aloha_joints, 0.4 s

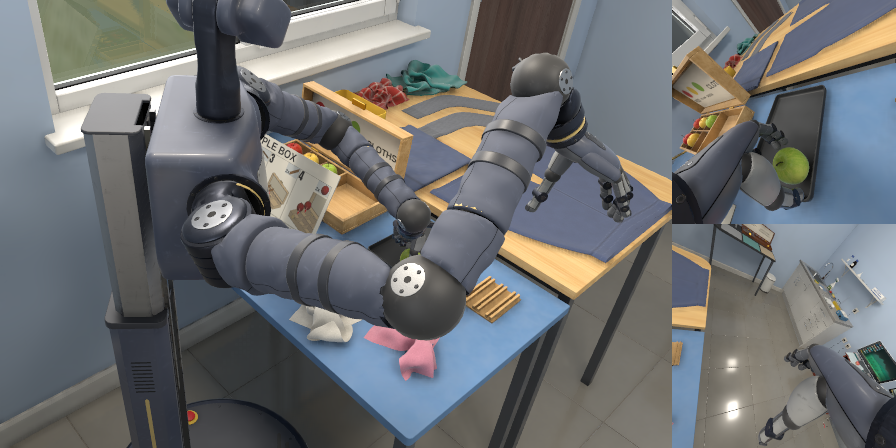R joints 111 45 -72 92 -101 97 -135, 568 -224 536, 0 0 -100, 100 0 0, 96, tips 15 -12 123, 21 106 124, 4 106 125, -13 107 122, -28 104 102. L joints 52 37 -81 99 33 -108 136, 485 245 46, 0 0 -100, -24 -97 0, 68, tips 15 -6 124, 24 -88 125, 6 -88 125, -10 -40 66, -22 -39 60. Torso joints 728. Base. Camera 121 -965 1061, 11 79 -60, 99 -9 7
[0.903, 0.650, -1.407, 1.735, 0.574, -1.892, 2.377, 0.70, 0.015, -0.006, 0.124, 0.024, -0.088, 0.125, 0.006, -0.088, 0.125, -0.010, -0.040, 0.066, -0.022, -0.039, 0.060, 1.942, 0.778, -1.253, 1.606, -1.762, 1.697, -2.356, 1.00, 0.015, -0.012, 0.123, 0.021, 0.106, 0.124, 0.004, 0.106, 0.125, -0.013, 0.107, 0.122, -0.028, 0.104, 0.102, 0.728, 0.000, 0.000, 0.000]

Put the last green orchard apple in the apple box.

[0.903, 0.650, -1.407, 1.734, 0.573, -1.892, 2.377, 0.43, 0.015, -0.020, 0.124, 0.024, -0.074, 0.125, 0.006, -0.076, 0.125, -0.010, -0.040, 0.066, -0.021, -0.039, 0.059, 1.942, 0.777, -1.253, 1.606, -1.762, 1.697, -2.356, 1.00, 0.015, -0.012, 0.123, 0.021, 0.106, 0.124, 0.004, 0.106, 0.125, -0.013, 0.107, 0.122, -0.028, 0.104, 0.102, 0.728, 0.000, 0.000, 0.000]
